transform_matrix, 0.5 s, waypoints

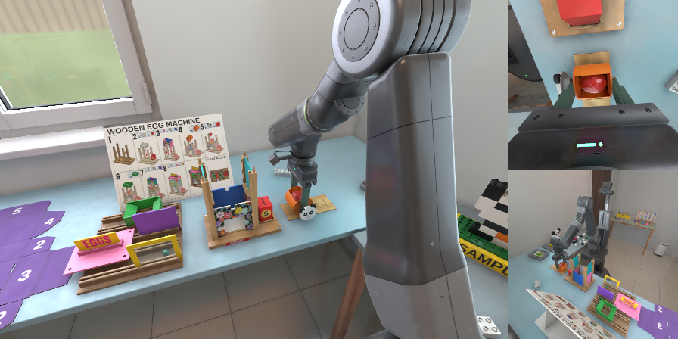R 540 -50 827, 0 0 -100, 100 -2 0, 65. Base. Camera 21 242 1303, 81 -22 -54, -29 -96 -3
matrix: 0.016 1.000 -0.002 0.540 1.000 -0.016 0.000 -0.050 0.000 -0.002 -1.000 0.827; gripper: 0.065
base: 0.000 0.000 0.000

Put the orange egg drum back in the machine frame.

matrix: 0.016 1.000 -0.004 0.540 1.000 -0.016 0.000 -0.042 0.000 -0.004 -1.000 0.854; gripper: 0.055
